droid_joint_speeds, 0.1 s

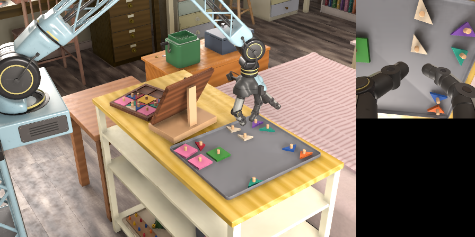R joints 5 51 -5 89 6 40 -26, 792 -113 102, 1 0 -100, 97 22 1, 21, tips 0 -23 175, 30 126 156, 0 20 178, -30 126 156. Torso joints 575. Base. Camera -34 -1352 983, 35 79 -51, 90 -43 -4

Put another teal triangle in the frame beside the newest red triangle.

[0.32, -0.07, 0.03, 0.20, -0.03, -0.13, -0.29, 0.87, 0.000, 0.000, 0.000, 0.000, 0.000, 0.000, 0.000, 0.000, 0.000, 0.000, 0.000, 0.000, 0.000, 0.000, 0.000, 0.00]
